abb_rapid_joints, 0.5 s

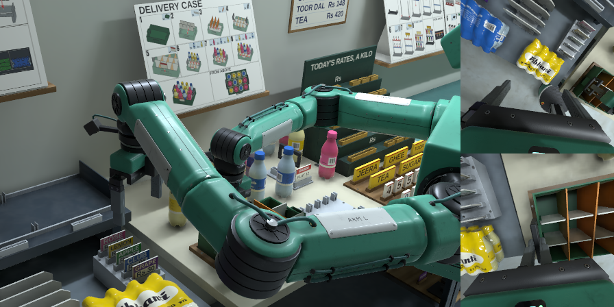R joints 86 0 -89 80 86 -90 100, 556 135 123, 0 1 -100, -34 -94 -1, 11. L joints 104 60 -87 90 -83 105 -149, 602 422 307, -1 0 -100, 0 -100 0, 110. Torso joints 591. Base. Camera 30 1241 901, 39 -81 -43, -89 -46 7
T_ROB_R: MoveAbsJ [85.7,0.0,-89.3,80.2,85.5,-89.5,100.3], vmax, fine, tool0;
T_ROB_R: g_MoveTo 10.8;
T_ROB_L: MoveAbsJ [104.1,59.8,-86.9,89.5,-82.7,105.3,-149.1], vmax, fine, tool0;
T_ROB_L: g_MoveTo 110.0;
Set_torso [590.5];
Set_base [0.0,0.0,0.0];

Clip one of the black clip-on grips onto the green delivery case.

T_ROB_R: MoveAbsJ [86.1,0.0,-89.2,80.3,86.1,-89.7,100.3], vmax, fine, tool0;
T_ROB_R: g_MoveTo 0.0;
T_ROB_L: MoveAbsJ [104.2,60.0,-86.9,89.8,-82.6,105.3,-148.9], vmax, fine, tool0;
